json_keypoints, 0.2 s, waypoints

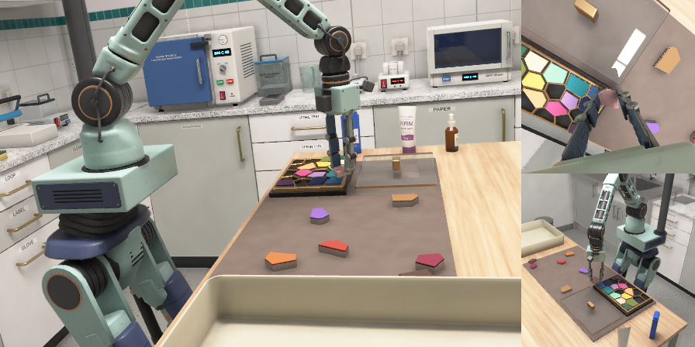R 506 206 93, 0 0 -100, 73 -68 0, 39. Base. Camera 683 -1064 447, -28 92 -27, 96 25 -12
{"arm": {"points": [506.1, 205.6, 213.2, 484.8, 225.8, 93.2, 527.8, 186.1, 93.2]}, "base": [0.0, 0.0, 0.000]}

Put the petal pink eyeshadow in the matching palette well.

{"arm": {"points": [482.5, 241.7, 213.2, 456.7, 251.9, 93.2, 508.6, 232.3, 93.2]}}
